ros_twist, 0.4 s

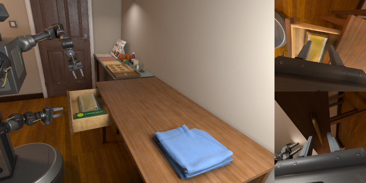R 328 -14 678, 91 39 -15, -17 1 -99, 40. L 504 213 873, 26 -1 -97, 96 -3 26, 51. Base. Camera 368 -1202 1353, 41 81 -41, 90 -43 6

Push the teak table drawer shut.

right_twist: {linear: {x: 0.036, y: 0.013, z: -0.004}, angular: {x: 0.00, y: 0.00, z: 0.00}}
right_gripper: {position: 0.040}
left_twist: {linear: {x: 0.000, y: 0.000, z: 0.000}, angular: {x: 0.00, y: 0.00, z: 0.00}}
left_gripper: {position: 0.051}
cmd_vel: {linear: {x: 0.000, y: 0.000}, angular: {z: 0.000}}
